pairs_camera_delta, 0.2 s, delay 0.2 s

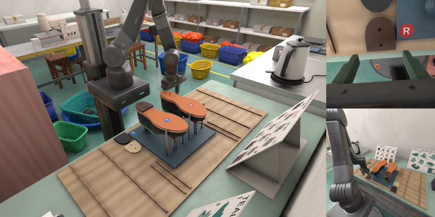R 47 -62 1126, 3 82 57, -70 42 -57, 76. Base. Camera 650, -3 -83 -56

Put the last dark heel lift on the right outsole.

position x=+0 y=+4 z=+3 rotation rx=+0.0 ry=+0.2 rz=-0.1 | base forward=+0 left=+0 turn_left=+0.0
